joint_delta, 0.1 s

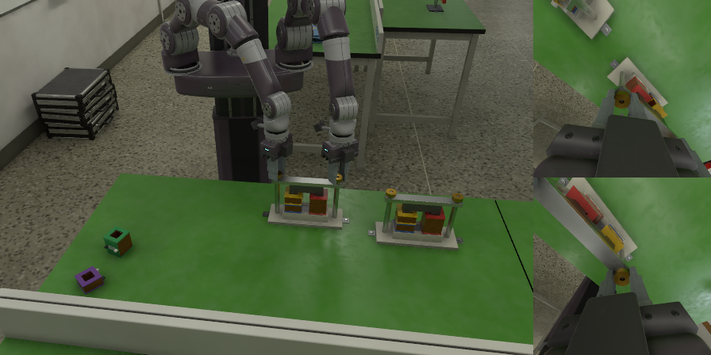R joints -39 45 32 63 0 39 -12, 433 110 165, 0 0 -100, 77 -64 0, 27. L joints 14 36 34 81 0 28 11, 465 287 165, 0 0 -100, 42 -91 0, 27. Torso joints 862. Base. Camera 1566 52 948, -82 2 -58, 4 100 -2

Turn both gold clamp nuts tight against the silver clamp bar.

R501501498501499501780492 L501502499499502503219492 B500500500
